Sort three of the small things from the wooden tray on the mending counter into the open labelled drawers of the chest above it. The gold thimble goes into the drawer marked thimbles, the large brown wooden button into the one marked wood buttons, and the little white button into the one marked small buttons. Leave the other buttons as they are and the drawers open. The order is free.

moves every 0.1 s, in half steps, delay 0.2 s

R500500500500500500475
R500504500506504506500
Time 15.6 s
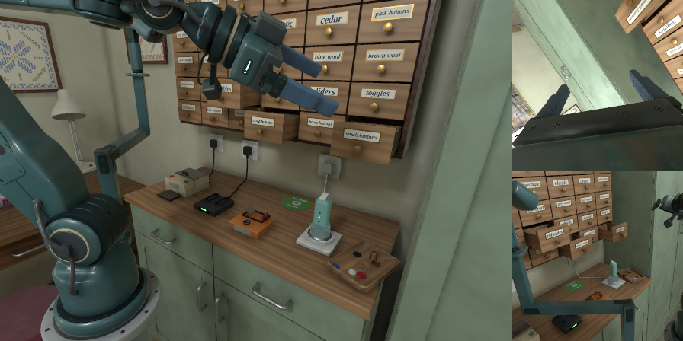C520 R526504344591539514502462592110

R502512500515510519460
R504522502526520530500
R506530504535528539466
R510540507541536543500
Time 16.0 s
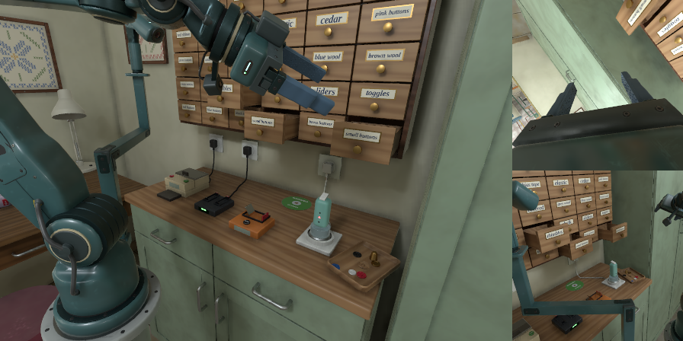C520 R526506345587548512513454588070

R513552511547544545483
R519564515551552544500
R525574520553558540500
R530584524552564534500
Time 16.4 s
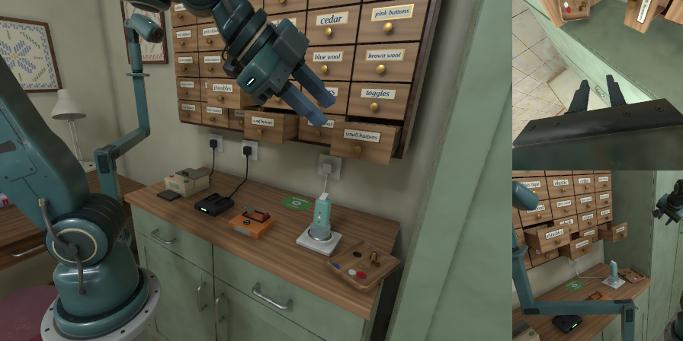C520 R528516347572569507551440561032

R534592526550568528500
R538596529549572520500
R540602531547576513500
R542602533545576509500
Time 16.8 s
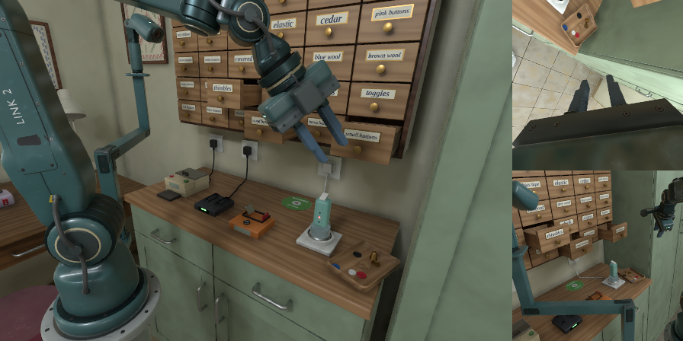C520 R536536353559581503581441500032

R544604533544576505500
R544608535544578503500
R542608535544578499500
R544606535542578497500
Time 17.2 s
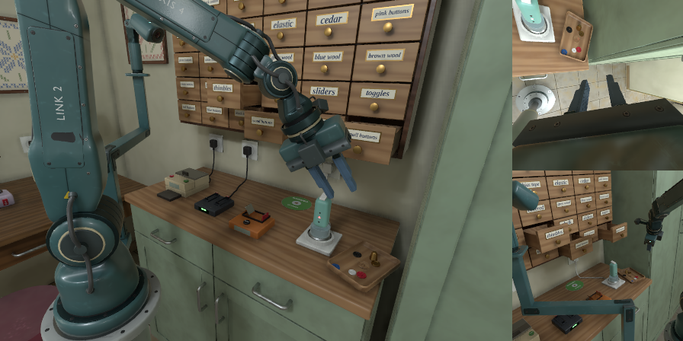C520 R544555359556583498571451449032

R544604535540576497500
R543604537540576497500
R542604535540576495500
R538596533539572493500
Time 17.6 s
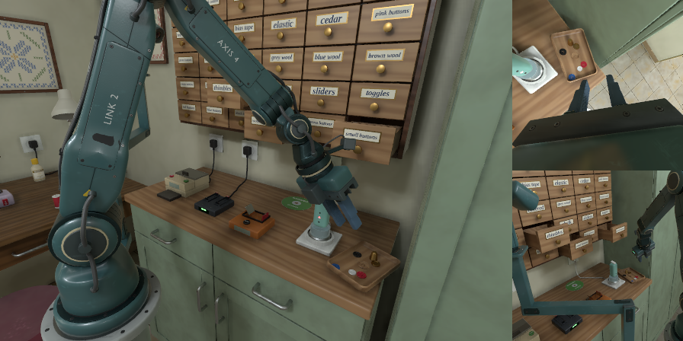C520 R553576366554584492531471410032

R534586530535564492500
R528570524529552492500
R521554518521542493500
R513534511514526495500
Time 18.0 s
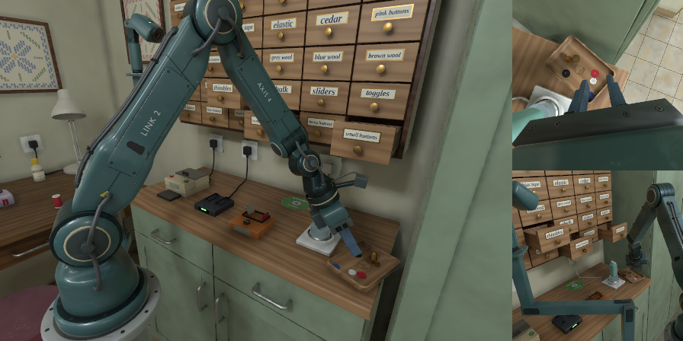C520 R560595372554583487484495401032

R506514506506512498500
hold
R500500500500500500500
R500500500
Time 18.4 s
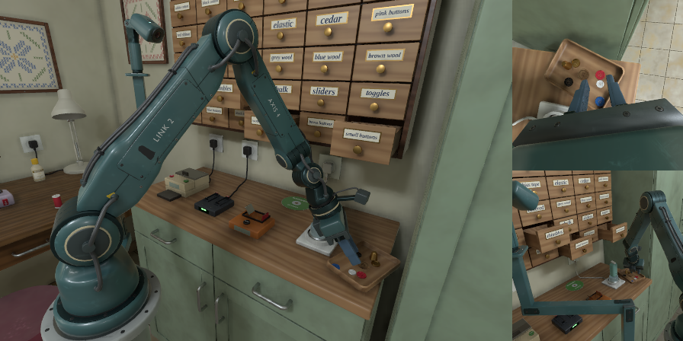C520 R561598373554583486475500403032

hold
R500502500
R502514500
R504526498
R506536498
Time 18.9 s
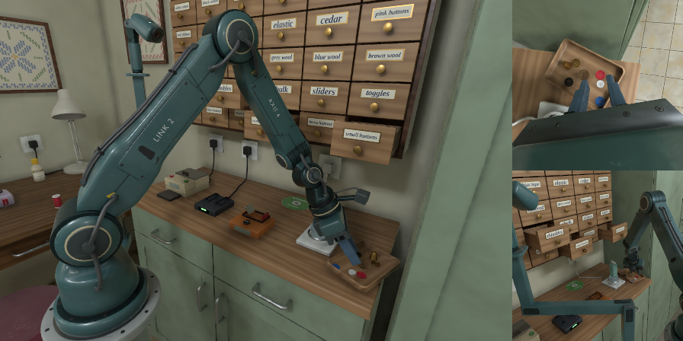C520 R561599373554583486475500403032

R508538497500500500490
R506534498
R504524498
R502512500
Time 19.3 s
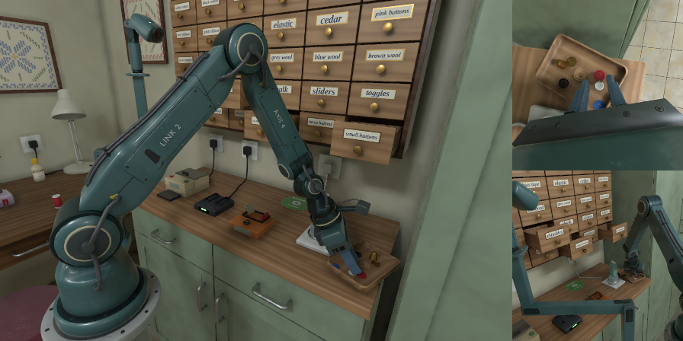C520 R563606373554583486475500403027

hold
hold
R500500500500500500494
hold
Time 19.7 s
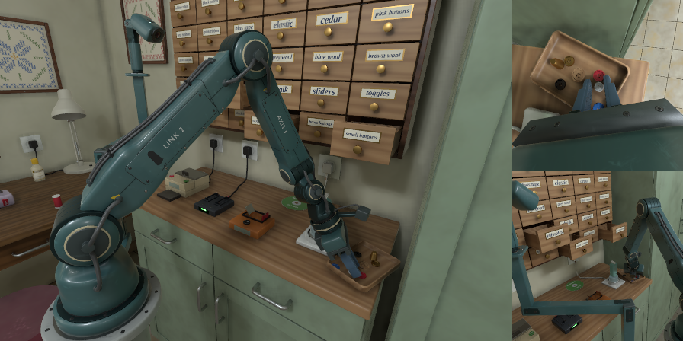C520 R563608373554583486475500403022

R500500500500500500495
hold
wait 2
R496482500500494502500
R494460502502488504500
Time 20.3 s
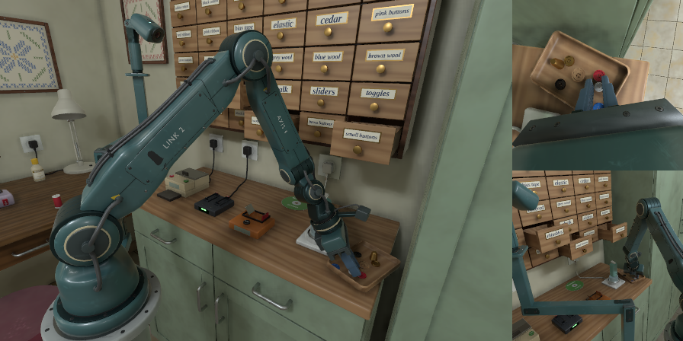C520 R563608373554583486475500403017

R492430501502482506500
R490410499501476508500
R490396499501472508500
R492388497501470508500
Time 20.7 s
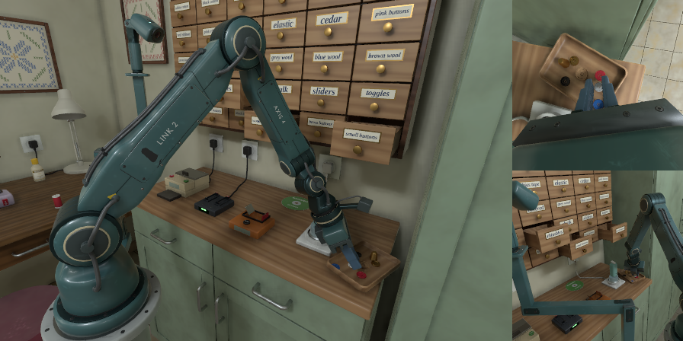C520 R562598373553585492484500401017

R496388502502472506500
R496386502500472506500
R498388506498472506500
R499388508498470506500
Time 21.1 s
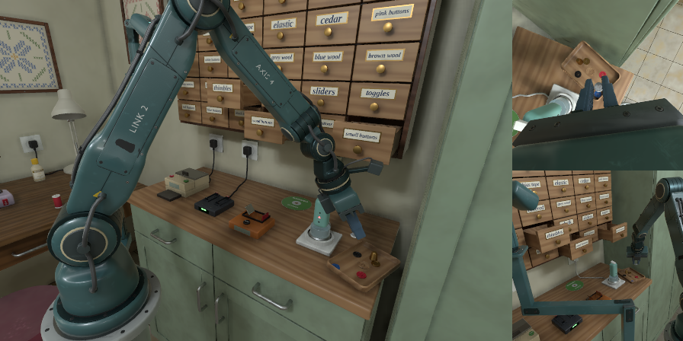C520 R560576373549587503504501400017

R501388510500470504500
R501388512500470502500
R503390516498472502500
R505388518498470504500
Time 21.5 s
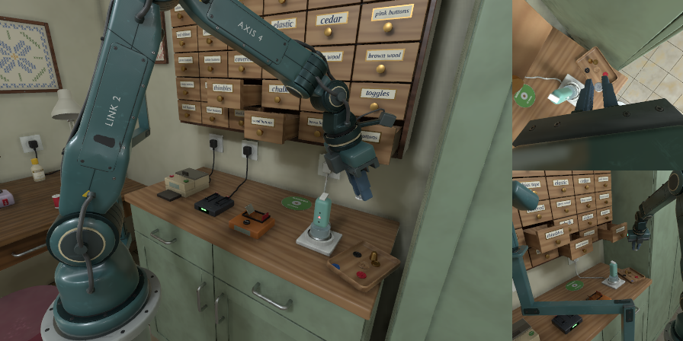C520 R560553375544589511525500403017

R510390525498468504500
R514394531498468502500
R523402546496466502500
R530416558496466502500
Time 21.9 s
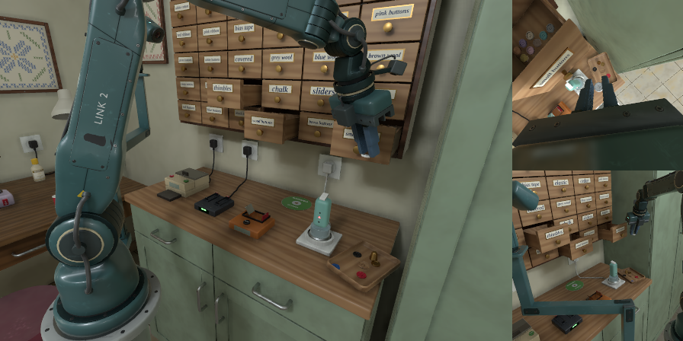C520 R562528380539590520547499412017

R535442569496466502500
R539462573498470500500
R537488569498474500500
R534510563496476502500
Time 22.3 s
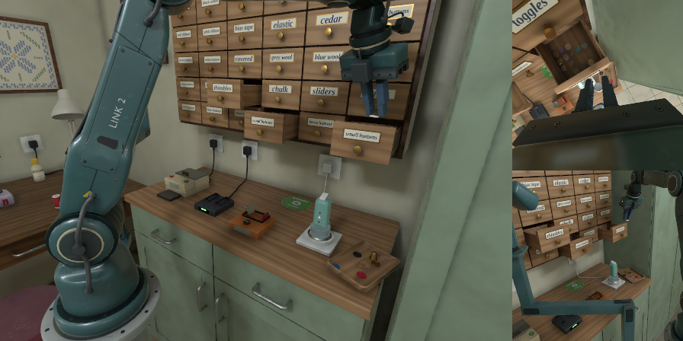C520 R567515391533591524565497424017

R527528550496480502500
R518538535498484504500
R507528519
R504516506
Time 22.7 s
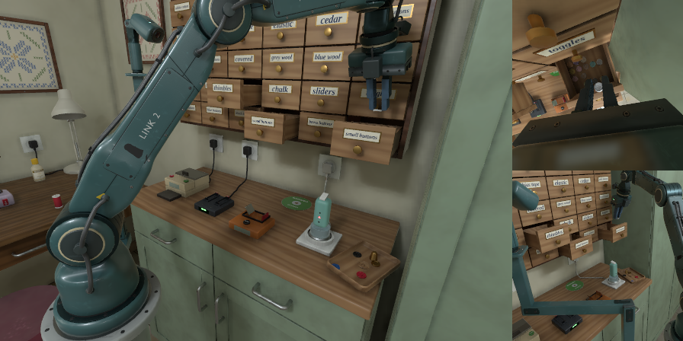C520 R573518402529592526575495435017

hold
hold
hold
R500514504500498502500
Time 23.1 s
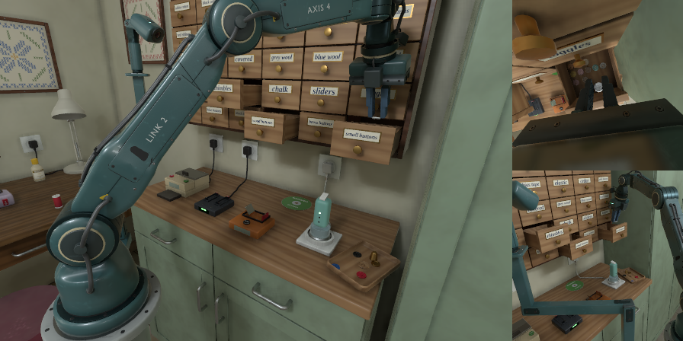C520 R574521404527592527577496436017

R499530508500494504500
R501552510498492506500
R501562508498492506500
R501566508498492506500
R502560506500494506500
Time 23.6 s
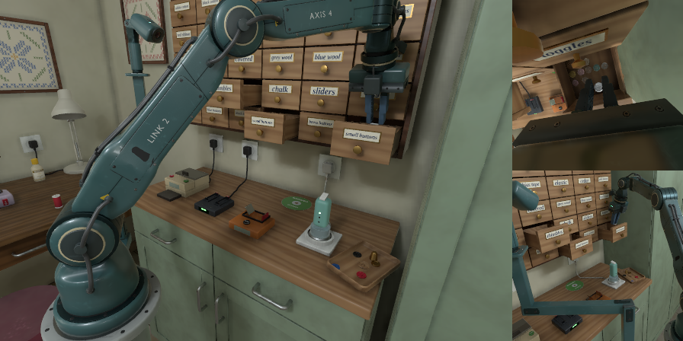C520 R574528405523593527580498440017

R502546504500496504500
R502532502498498502510
R500514502498498500508
hold
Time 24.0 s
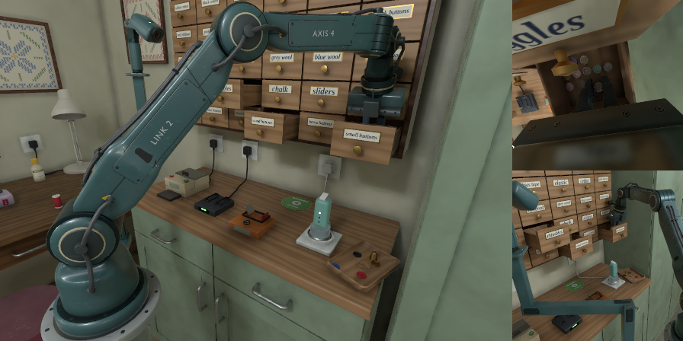C520 R574539406519594528582500443017

R500500500
hold
hold
hold
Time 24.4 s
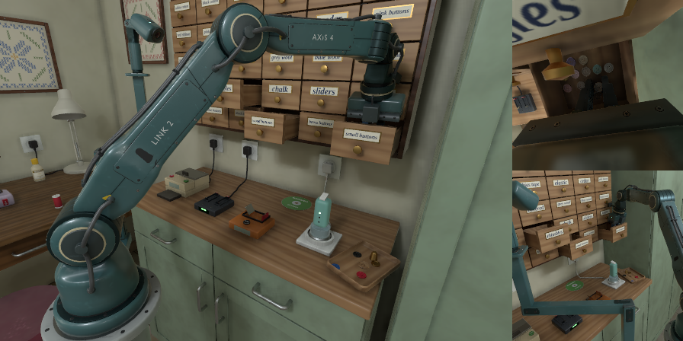C520 R574540406519594527582500443017

hold
hold
hold
R498482498502502498500
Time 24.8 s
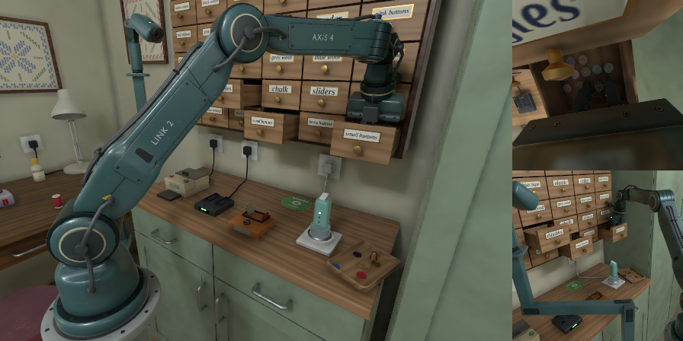C520 R574540406519594527582500443025

R498458496502502494500
R497426492505504490500
R495412488505506488500
R490410475505508486500
R485422463505508486500
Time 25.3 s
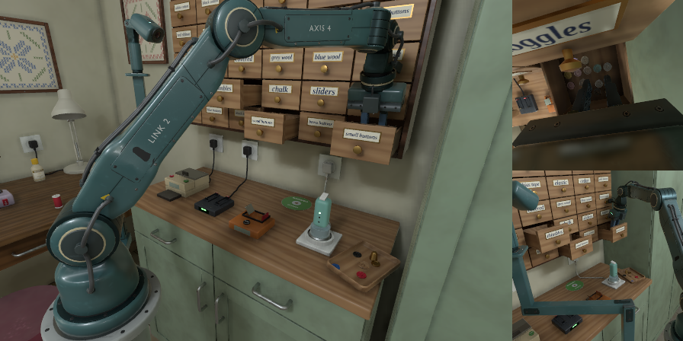C520 R574530405524593529581498441025

R480444446505510488500
R477470432505510492506
R471502424504512494500
R472528420502512496512
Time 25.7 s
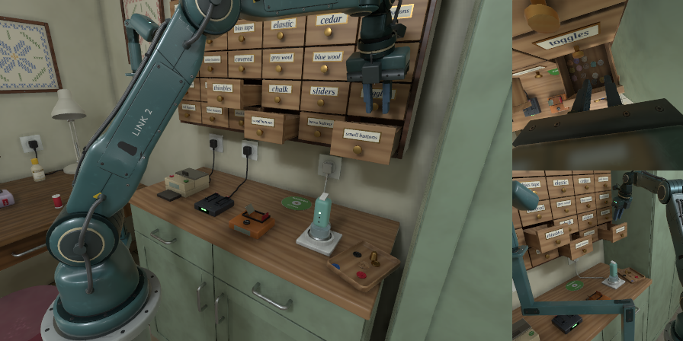C520 R570516397533589530577493436025

R475558430502512498500
R484580441502512500518
R493598457502514500500
R502606470502514498500
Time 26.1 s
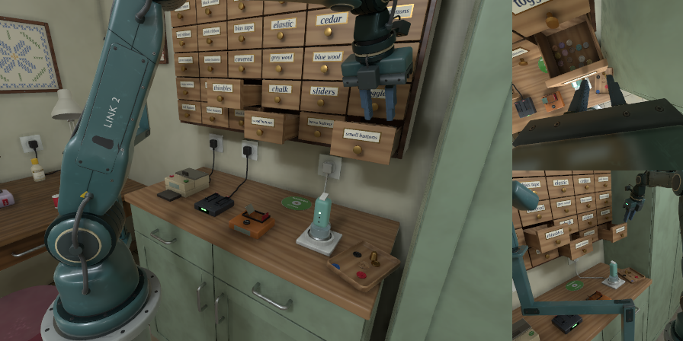C520 R565525381538588529570493429043

R507612484504512498500
R509614493504512498500
R508616501504512498500
R508614507504510498500
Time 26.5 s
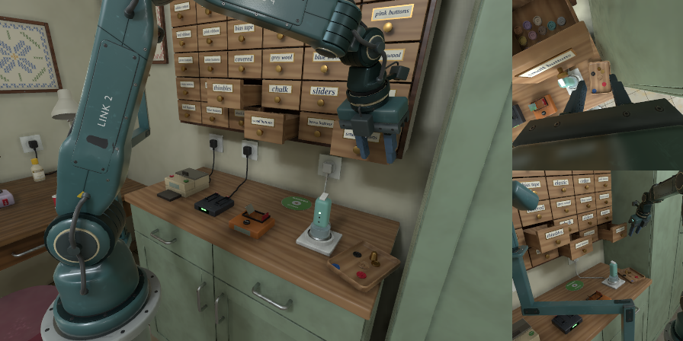C520 R566545377541587528565494424043

R510614507506510498500
R510612507506510498500
R509614509506510498500
R509612511506508498500
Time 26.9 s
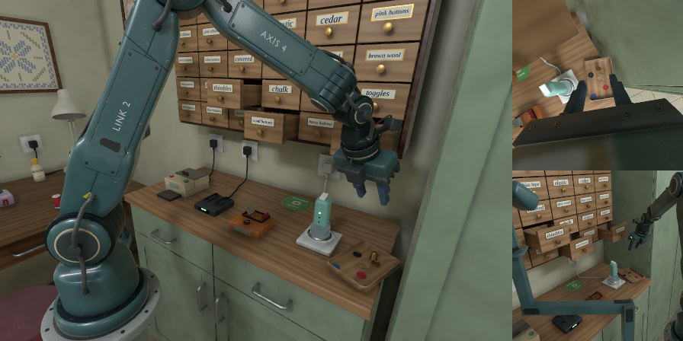C520 R568568378544585528559496419043

R509600509506508498500
R507590509504508498500
R506570506504506498500
R504550504
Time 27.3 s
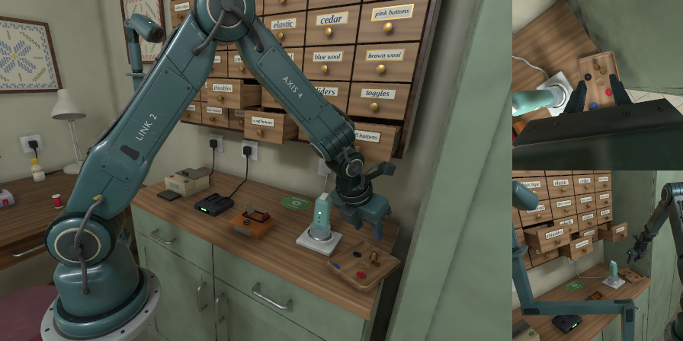C520 R570589379547584529554499416043

R504526502502502500500
hold
hold
hold
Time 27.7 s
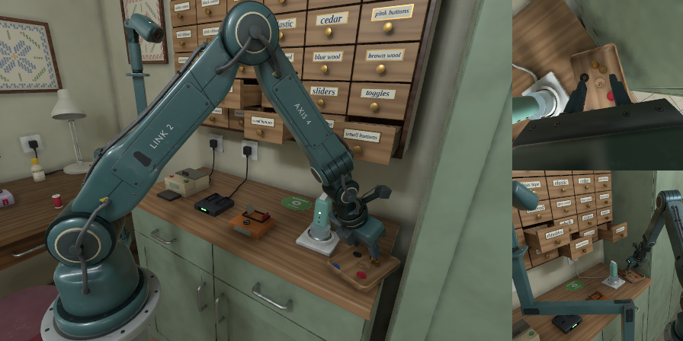C520 R570598380548583529552500414043

hold
R502512500
R504526500
R504538502
R504540502500500500490
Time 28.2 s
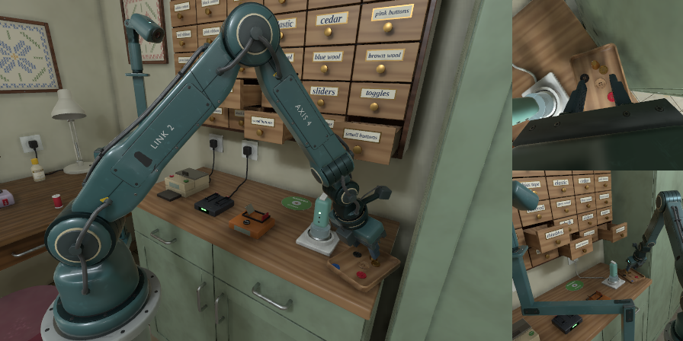C520 R571600380548583529552500414043

R504534502
R504526502
R502514502
R500506500
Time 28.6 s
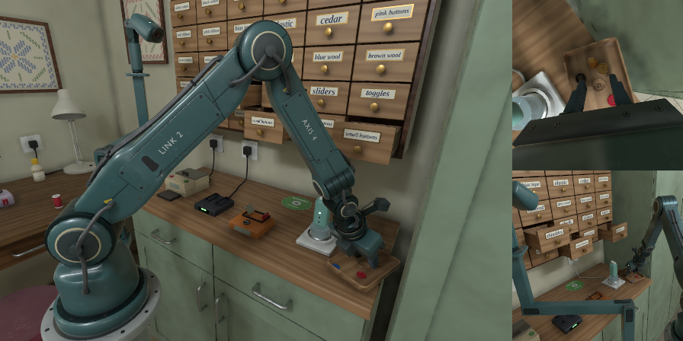C520 R572607381548583529552500414041

hold
R500500498500500500493
R500500500
R500500500500500500495
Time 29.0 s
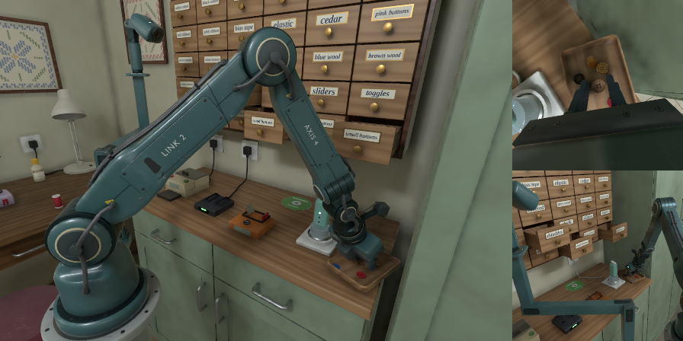C520 R572608381548583529552500414027

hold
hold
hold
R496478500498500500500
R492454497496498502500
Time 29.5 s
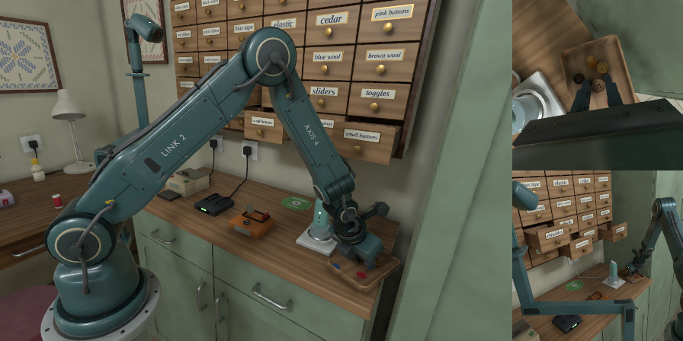C520 R572608381548583529552500414027

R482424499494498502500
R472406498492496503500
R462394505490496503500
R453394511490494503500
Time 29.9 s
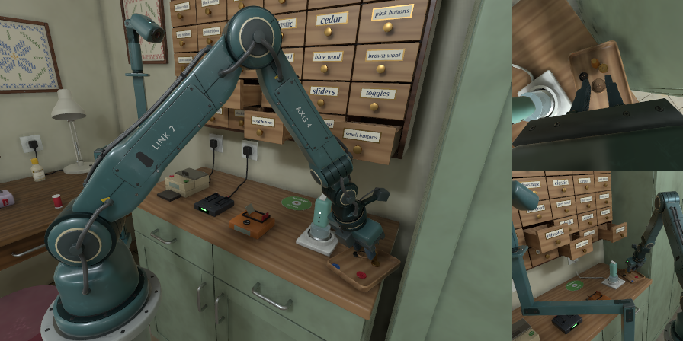C520 R567592380546585526553497415028

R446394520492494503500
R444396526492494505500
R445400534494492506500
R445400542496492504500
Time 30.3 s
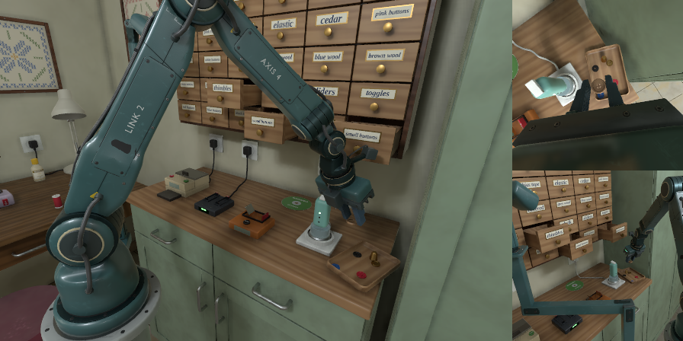C520 R558574384543587523556493418028

R446404548498492502500
R448404554498492502500
R450406557500492502500
R450406559502490502500
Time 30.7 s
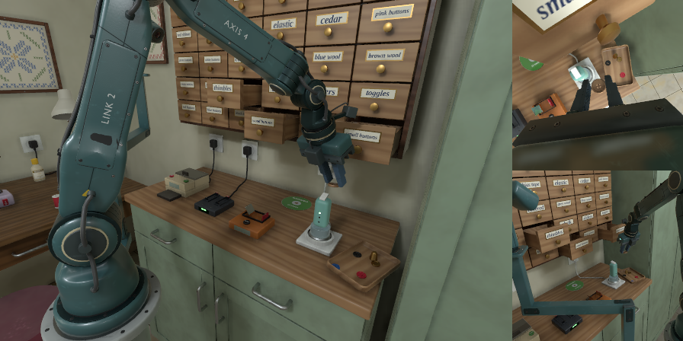C520 R547554393541588523561492421027

R450408559504490502500
R449408563504488500500
R449410567504488500500
R449412573506486500500
